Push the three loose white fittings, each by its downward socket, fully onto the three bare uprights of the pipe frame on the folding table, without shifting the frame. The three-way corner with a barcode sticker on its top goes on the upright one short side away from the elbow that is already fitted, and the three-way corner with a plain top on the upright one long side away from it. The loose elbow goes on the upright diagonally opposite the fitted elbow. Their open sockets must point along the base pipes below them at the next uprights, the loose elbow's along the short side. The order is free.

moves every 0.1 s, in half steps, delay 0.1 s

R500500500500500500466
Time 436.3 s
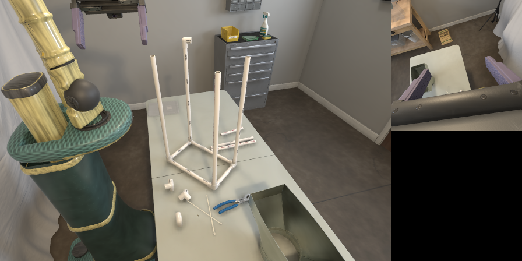C538 R458525359511570430401499483110e377488423

R503508499506502500500
R510520495514506503500
R523546489519512500500
R537574485521514494500
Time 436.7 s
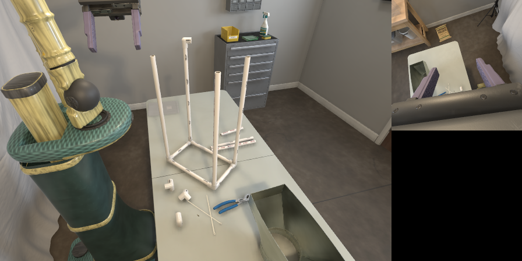C538 R460528358509575434401499486076e380487422

R542592482522514490500
R541598484521516488500
R540602486520516485500
R538604487518516485500
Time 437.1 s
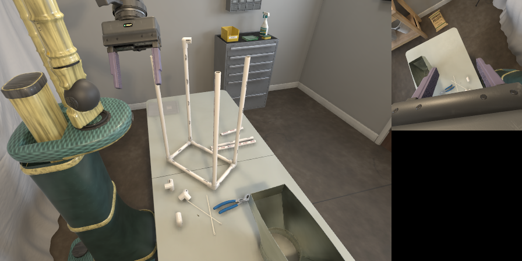C538 R469549354507584446400508499076e393486418

R535604489516518484500
R533604490516518484500
R532604492516518484500
R532604494516518484500
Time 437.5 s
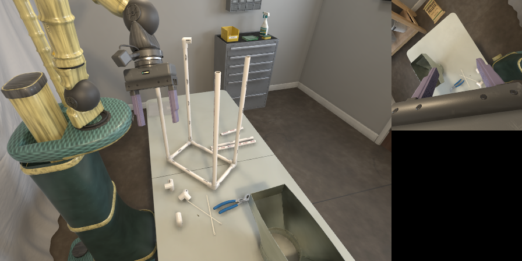C538 R477572352511589456403519514076e407487413

R528606497516520484500
R526606498516522484500
R524606497516522484500
R522606499515522486500
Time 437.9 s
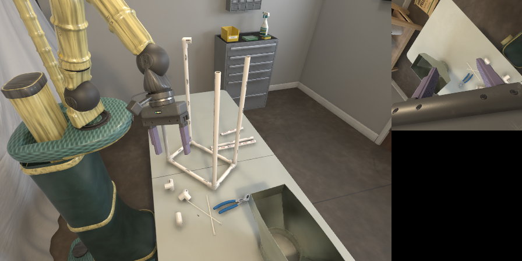C538 R483595351515592464409527532076e423490407

R519606500517522487500
R518608502517524487500
R516608503516524489500
R513608504516524489500
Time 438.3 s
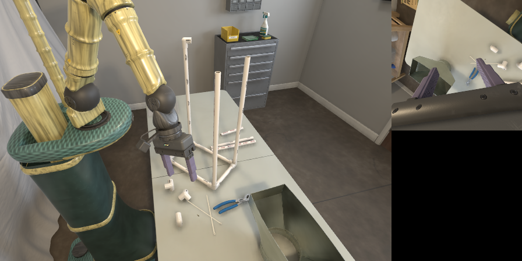C538 R487619351519594473420531552076e439499398

R511608506516526489500
R508608509518528491500
R503608509518528491500
R500608513518528491500
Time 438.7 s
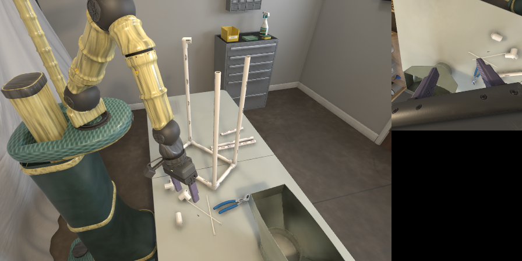C538 R490643352521596481435528570076e453512385

R495606515518528491500
R492606518518530491500
R484604522518530489500
R477602526520530490500
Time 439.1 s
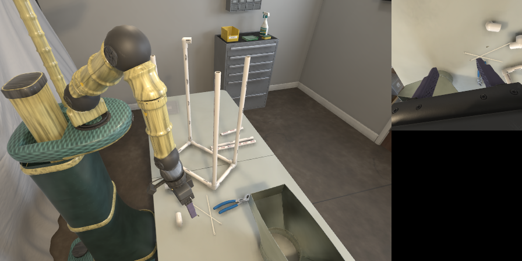C538 R488667356524596489454521586076e462531370

R466596533520528490500
R456590538521526488500
R443578544523522487500
R432566551524516485500e432604406
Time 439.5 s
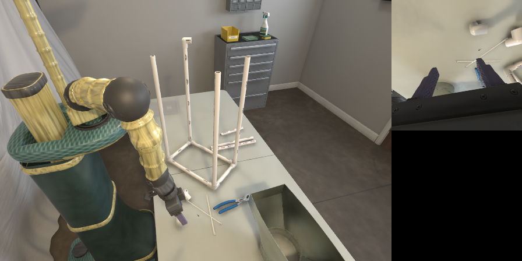C538 R480688363530595498475510596076e461552353

R437562549518508485500e430604418
R455562540513502487500e445602444
R474560527507498492500
R491556514504498495500
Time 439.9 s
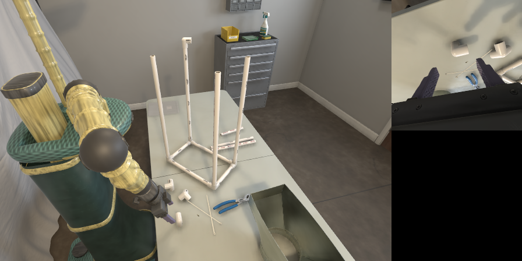C538 R469702373540591508481500598076e447575336

R501538504501498498500
hold
hold
hold
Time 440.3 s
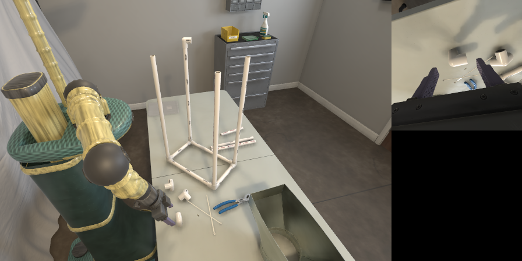C538 R469708374541591508480500598076e446585335

R498500499
hold
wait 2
R508512503
R516526503
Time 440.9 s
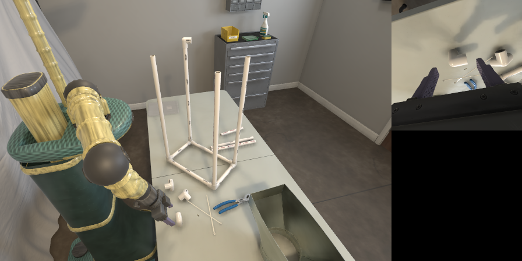C538 R469708374541591508480500598076e446585335

R523538506
R528542505
R525542506
R522538505
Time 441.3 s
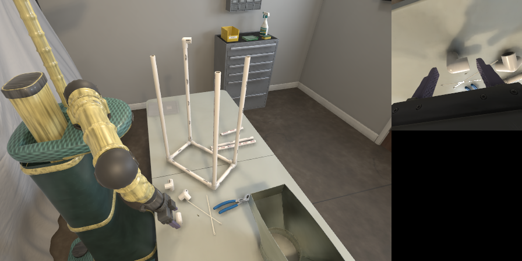C538 R474717375541591508480500598076e449591338

R516532503
R512524502e499526504
R506512502e494514498
Re498504499
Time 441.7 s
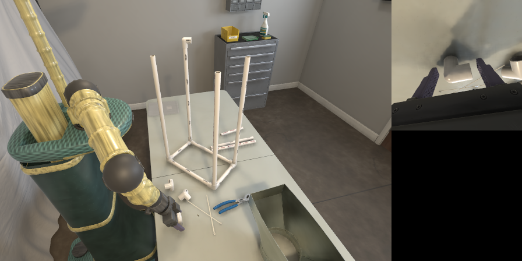C538 R478724376541591508480500598076e451598340

R500498500
R500498500500500500460
R500500500500500500460
R500500500500500500460
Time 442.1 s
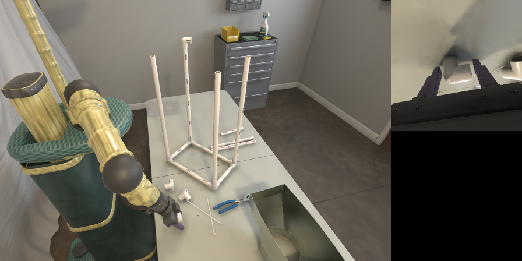C538 R477723376541591508480500598052e451599339

R502500501500500500460
R500500500500500500490
R500500500500500500490
R498500499500500500490
hold
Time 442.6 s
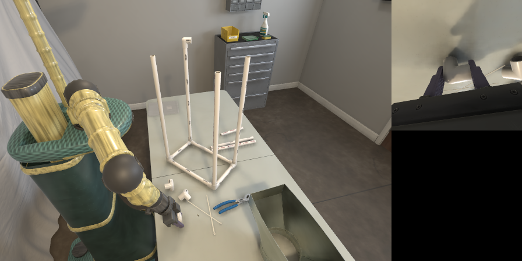C538 R478723376541591508480500598046e451599340

hold
R500500500
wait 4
R502500501
hold
hold
hold
R501474498
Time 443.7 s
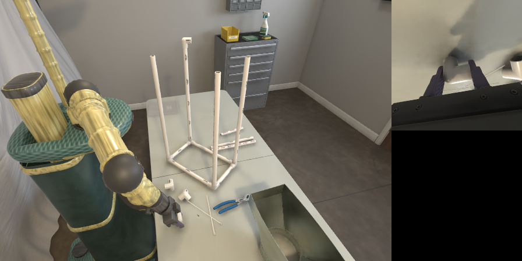C538 R478723376541591508480500598046e451599340

R504442495
R511418491500498500500
R517406487
R523400480499498502500
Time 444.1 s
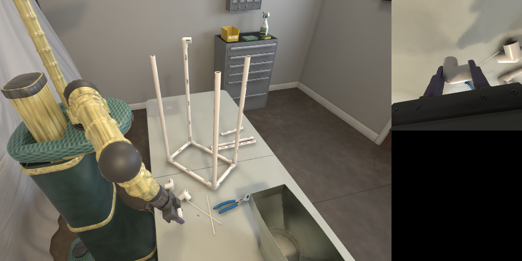C538 R479710374541591509479500598046e452588339

R528400480
R534398480499500502500
R536398480501502503500
R539398483501504503500
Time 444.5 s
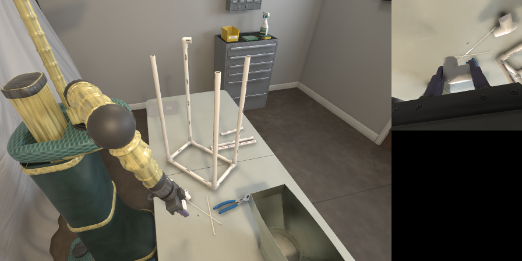C538 R486688370540591508479500598046e453563342

R539400485500506500500
R540400488500506500500
R541400490500508500500
R543398491500508500500
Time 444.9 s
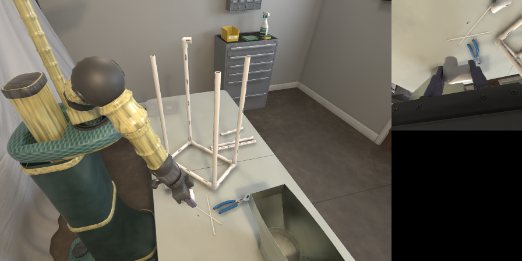C538 R494666367539592507483500599046e450540350

R544398496500510500500
R540398499500512500500
R541400503500512500500
R540398505500512500500
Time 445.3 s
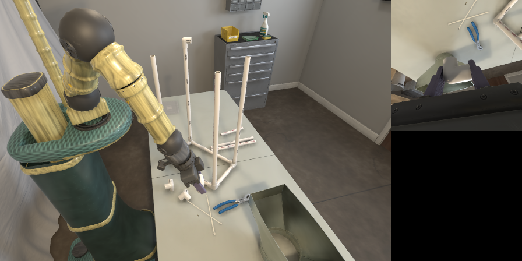C538 R503643366540592503491500600046e446521362

R540398507500512500500
R539400511500514500500
R538400513500516500500
R539398517499518497500e486454586
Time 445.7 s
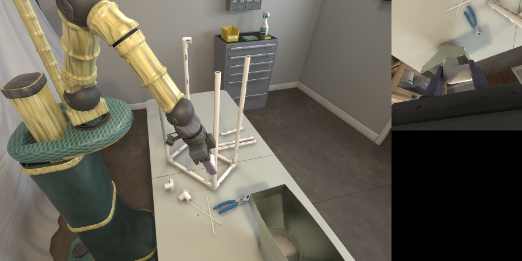C538 R512621368540592500502500600046e442508378

R537400523499518497500e486460586
R534400526500518500500
R533400528500518500500
R532400532499520497500
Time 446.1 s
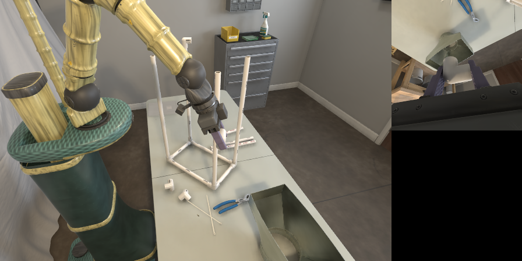C538 R520599373540591494516500599046e438499396

R527402539499520497500
R525406544500520500500
R522408547500522500500
R518410554499524497500
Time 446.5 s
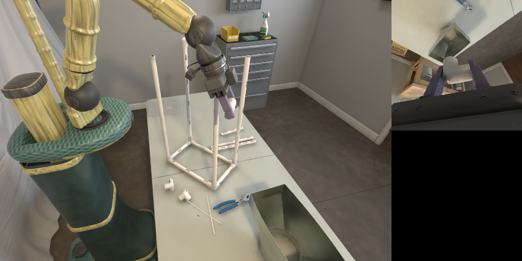C538 R526578382539591488530500595046e434494408

R513414561499524497500
R508420570500524500500
R503428579500524500500
R494442587501524498500
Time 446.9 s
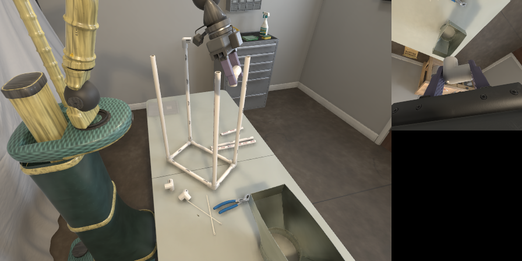C538 R528560396537591480547500588046e431492417

R484456592501522498500
R475480589500518500500
R472502577500514500500
R477524556500508500500
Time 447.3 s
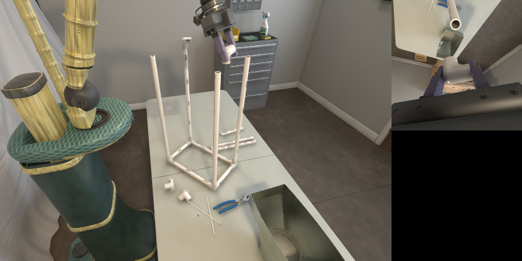C538 R524552415534590474560500580046e427491424

R484532535500504500500
R492522516
hold
hold
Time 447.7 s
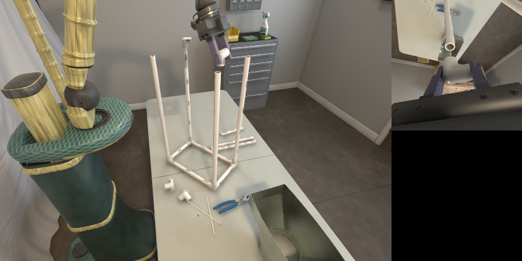C538 R522557422533590473563500578046e426491427

hold
R493516508
R488530517
R491530514
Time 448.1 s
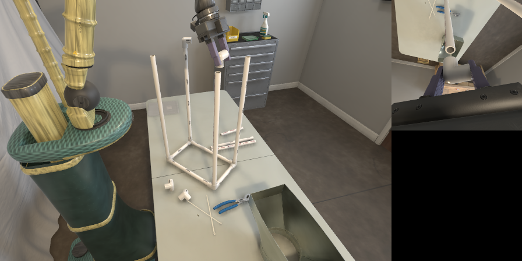C538 R521560423533590473562500578046e426491427

R496522505
R500518500
R499518497
R500520500
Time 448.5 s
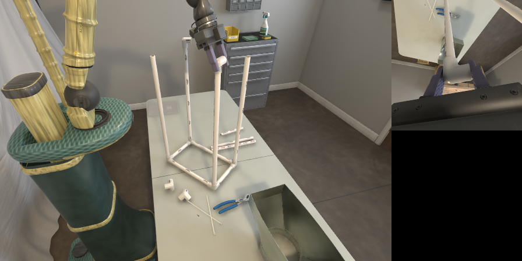C538 R520565424533590473563500578046e426491428

R500524500
R500528500
R502534501
R506538500
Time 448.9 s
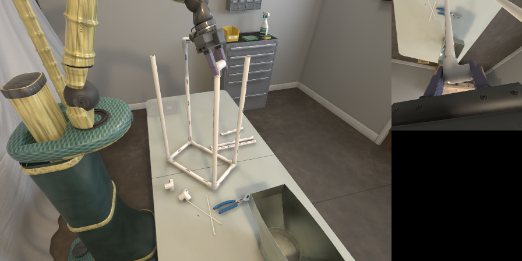C538 R520568424534590472562501578046e427491428

R506540500
R506542500
R506544500504500501500
hold
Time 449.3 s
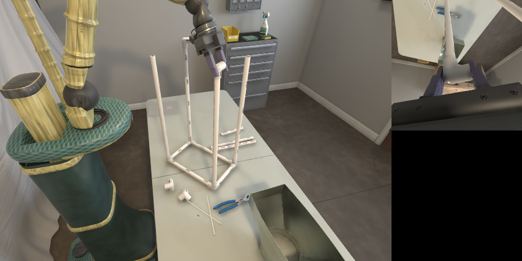C538 R520569424534590472562501578046e428492429

hold
R504530499
R502516501
R502508501
R499502502504500501530
